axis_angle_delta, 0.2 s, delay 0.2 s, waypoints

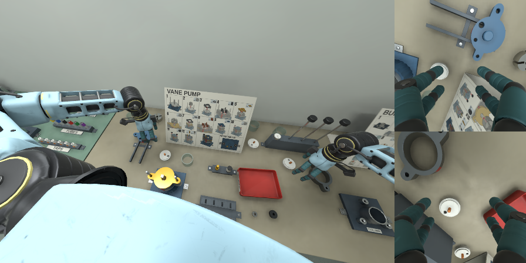R 464 -347 873, -1 0 -100, -90 44 1, 91, tips 19 -54 131, 19 54 131, -19 53 131, -19 -54 131. L 350 354 908, 0 -1 -100, 86 51 0, 52, tips 18 34 130, 19 -34 131, -19 -35 131, -19 34 131. Base. Head 21 57. Camera 117 26 1445, 51 20 -84, 37 -93 0

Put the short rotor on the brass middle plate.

right position: 2.4 -10.4 -2.9; rotation: -0.03 -0.06 -1.00 10.0; gripper: 9.2; thumb: 0.0 0.0 0.0; index: 0.0 0.0 0.0; middle: 0.0 0.1 0.1; ring: 0.0 0.0 0.0
left position: 7.1 8.7 -2.6; rotation: 0.30 -0.02 -0.95 1.5; gripper: 6.0; thumb: 0.0 0.4 0.0; index: 0.0 -0.4 0.0; middle: 0.0 -0.3 0.0; ring: 0.0 0.4 0.0
base: 0.1 0.0 0.0
